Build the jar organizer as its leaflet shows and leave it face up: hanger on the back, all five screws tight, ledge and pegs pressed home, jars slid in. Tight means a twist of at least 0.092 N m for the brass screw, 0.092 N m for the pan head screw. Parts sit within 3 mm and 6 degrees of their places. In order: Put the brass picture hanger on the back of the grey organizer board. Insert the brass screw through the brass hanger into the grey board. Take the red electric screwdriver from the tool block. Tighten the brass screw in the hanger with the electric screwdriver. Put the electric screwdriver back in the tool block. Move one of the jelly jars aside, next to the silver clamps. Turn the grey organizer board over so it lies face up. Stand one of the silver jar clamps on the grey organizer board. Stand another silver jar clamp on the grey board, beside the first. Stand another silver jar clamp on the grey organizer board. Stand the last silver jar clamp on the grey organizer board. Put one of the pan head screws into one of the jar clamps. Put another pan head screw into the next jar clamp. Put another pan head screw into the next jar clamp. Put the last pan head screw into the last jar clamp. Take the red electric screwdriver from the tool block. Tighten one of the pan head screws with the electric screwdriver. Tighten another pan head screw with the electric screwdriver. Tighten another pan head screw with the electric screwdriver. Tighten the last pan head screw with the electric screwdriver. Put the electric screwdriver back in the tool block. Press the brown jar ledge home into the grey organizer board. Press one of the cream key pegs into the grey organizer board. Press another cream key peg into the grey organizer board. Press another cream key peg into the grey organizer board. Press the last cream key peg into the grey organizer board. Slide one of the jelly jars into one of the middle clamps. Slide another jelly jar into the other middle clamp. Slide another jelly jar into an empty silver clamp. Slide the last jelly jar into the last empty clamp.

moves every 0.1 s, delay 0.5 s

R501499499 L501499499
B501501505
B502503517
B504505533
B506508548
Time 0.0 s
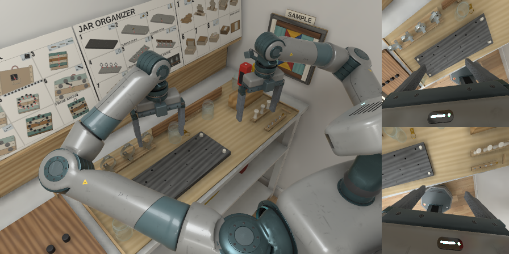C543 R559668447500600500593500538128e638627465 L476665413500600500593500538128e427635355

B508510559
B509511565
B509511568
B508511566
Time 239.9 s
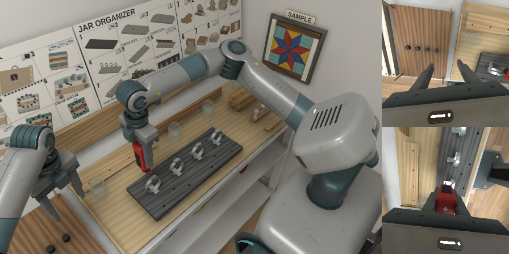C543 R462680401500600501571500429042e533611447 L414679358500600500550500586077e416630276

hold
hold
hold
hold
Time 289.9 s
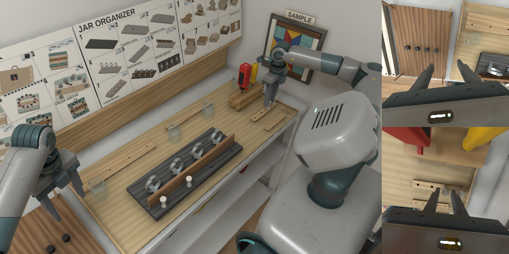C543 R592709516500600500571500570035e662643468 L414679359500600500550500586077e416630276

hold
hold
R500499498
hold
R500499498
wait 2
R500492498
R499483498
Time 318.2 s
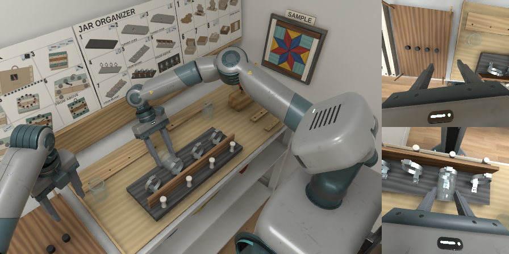C543 R477706425534587465430500429056e535621453 L414679358500600500550500586077e416630275

R506499495
R506499495
R506499495
R506499495
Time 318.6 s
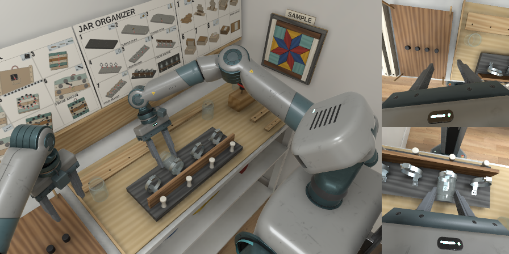C543 R479706423535587465430500429056e537620454 L414679358500600500550500586077e416630275

R506499495
R506499495
R507499495
R507499495
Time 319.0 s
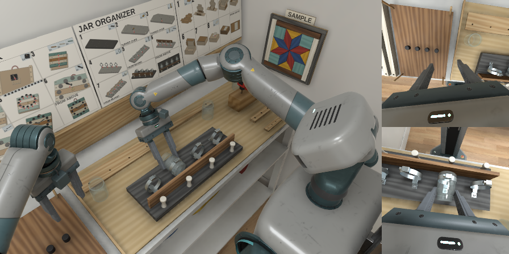C543 R481706421535587465430500429056e538619454 L414679358500600500550500586077e416630275

R505499496
hold
hold
R502499499500500500518
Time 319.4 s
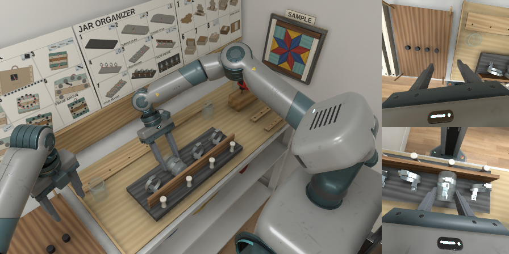C543 R483706419535587465430500429056e539618455 L414679358500600500550500586077e416630275

hold
hold
hold
R501497501
R499488502
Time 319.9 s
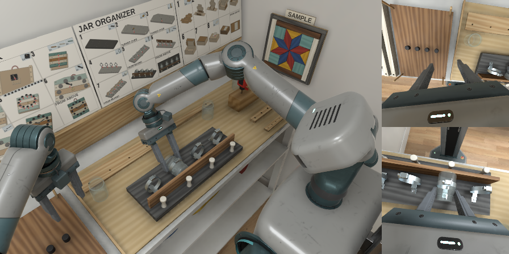C543 R484706419535587465430500429056e540617455 L414679359500600500550500586077e416630275

R498476504501500501500
R499465510503499502500
R503460518505498505500
R511464531510496510500
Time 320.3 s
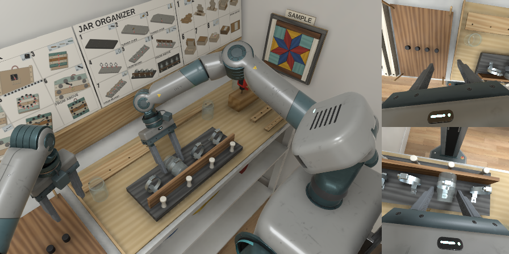C543 R484706418535587465430500429074e540617455 L414679358500600500550500586077e416630275

R520470543514494515500
R526477550517493519500e557459516
R527482553518493521500
R527488554518492522500
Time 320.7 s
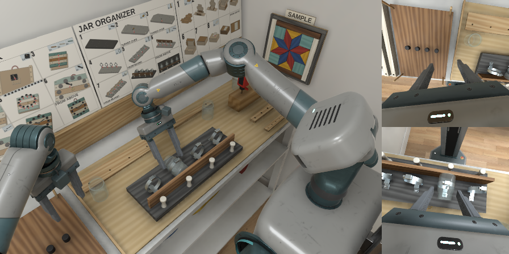C543 R483700420534588466430500429074e541613455 L414679359500600500550500586077e416630275

R527494555518492522500
R527501555518492523500
R527505554517492523500e575511523
R527506553516492524500e580527525
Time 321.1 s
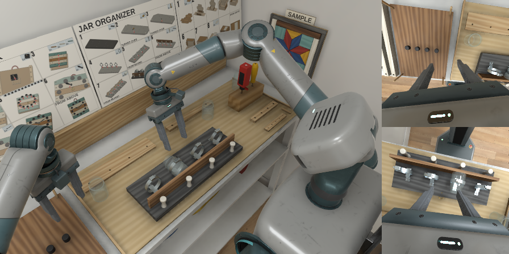C543 R488688434520596482434500425074e556600459 L414679359500600500550500586077e416630275

R526506553515492524500e584544526
R526505553515492525500e587555521
R526504552515493525500e587558513
R526504552514493526500e586558503
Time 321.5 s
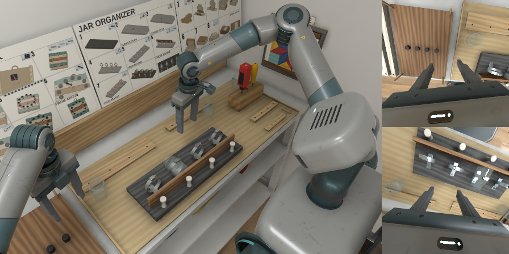C543 R497686454492600505442500418074e582592467 L414679358500600500550500586077e416630275

R526503550513493526500e583563495
R526503549513493526500
R526502546512493525500
R522501538510494520500
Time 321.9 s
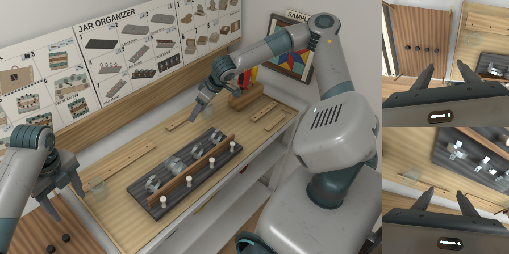C543 R506688474462590521451499413074e612605476 L414679359500600500550500586077e416630275

R517500526507496515500
R509499514
hold
hold
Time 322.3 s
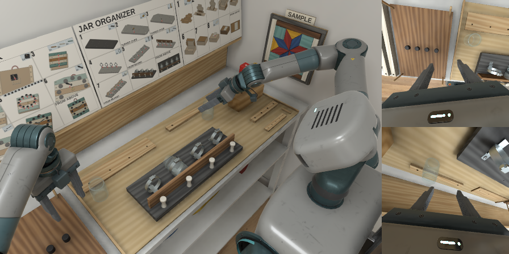C543 R515690492433569529459499409074e643627475 L414679359500600500550500586077e416630275

hold
hold
hold
hold
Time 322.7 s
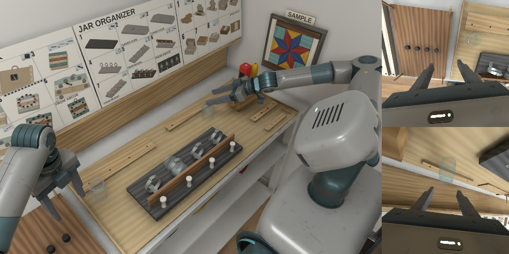C543 R521691503419551530465500406074e658638470 L414679359500600500550500586077e416630275

R499499498
hold
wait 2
R500500499
R498508499
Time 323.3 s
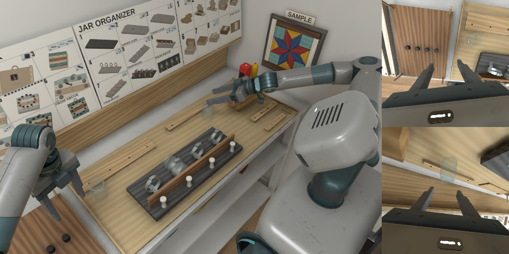C543 R521691504419550530465500406074e658638470 L414679359500600500550500586077e416630275

R496517501
R494526502
R492529503
R492528502
R494523501
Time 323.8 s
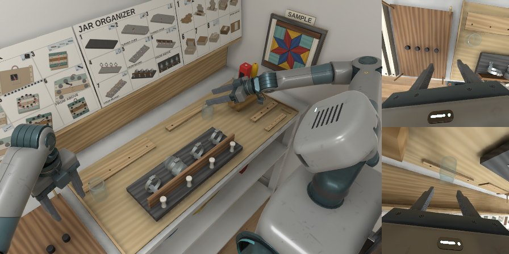C543 R521691504419550530465500406074e658638470 L414679359500600500550500586077e416630275

R497514500
hold
hold
hold
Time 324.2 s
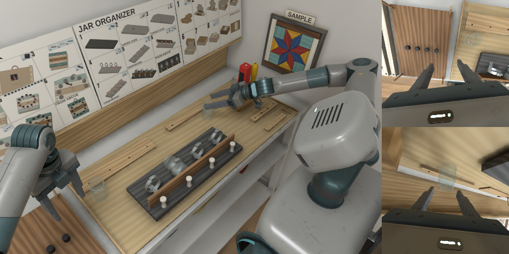C543 R519699504419551530465500406074e654641472 L414679359500600500550500586077e416630275

R500499499500500501460
R500499499500500501460
R501499499500500500460
R501499499500500500490
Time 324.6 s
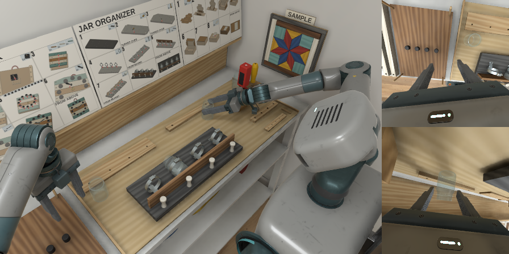C543 R517706505419550530465500406074e652644473 L414679359500600500550500586077e416630275

R501499499500500500490
R501499499500500500490
hold
hold
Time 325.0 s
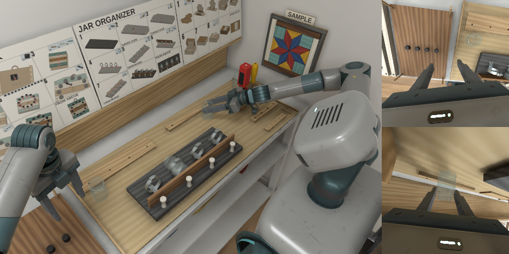C543 R517706505419550530465500406057e652645473 L414679359500600500550500586077e416630275

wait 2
R500489499
R499480497500500498500
R493476489497503491500
R488480478493505482500
R483487467489507475500
R482493462486508471500
R482496459485509470500
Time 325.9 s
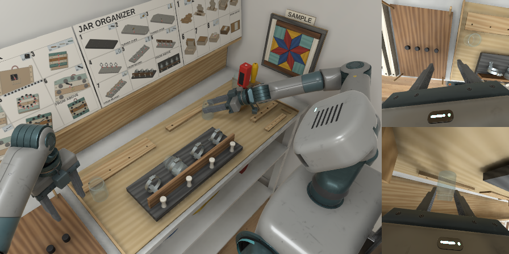C543 R517704505419550530465500406057e652644473 L414679359500600500550500586077e416630275

R483497458484509469500e414451508
R483497457484509470500
R483497457483509470500
R482498456482509471500
